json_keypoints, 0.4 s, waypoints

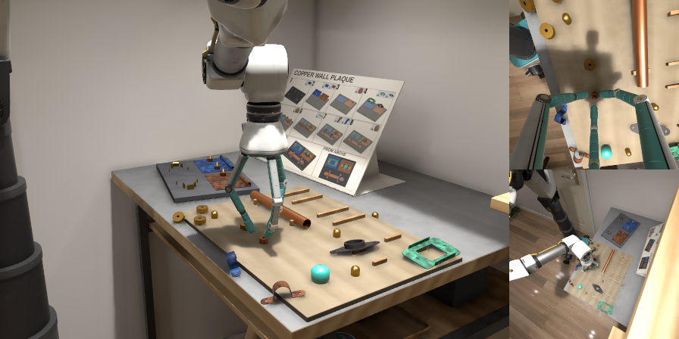R 337 -372 39, -1 0 -100, 57 -82 0, 28, tips 0 -20 199, 18 10 200, -17 10 199. Base. Camera -274 -927 406, 69 66 -29, 69 -73 -1
{"arm": {"points": [338.2, -371.5, 159.3, 323.9, -352.2, 39.3, 350.9, -391.3, 39.2], "thumb": [0.0, -20.4, 199.3], "index": [17.6, 9.7, 199.6], "middle": [-17.4, 10.0, 199.1]}, "base": [0.0, 0.0, 0.000]}

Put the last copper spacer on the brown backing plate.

{"arm": {"points": [338.5, -372.0, 142.2, 326.4, -355.4, 22.2, 349.6, -389.0, 22.1], "thumb": [0.0, -16.4, 199.2], "index": [12.6, 7.7, 199.6], "middle": [-14.4, 8.0, 199.1]}, "base": [-0.1, 0.0, 0.000]}
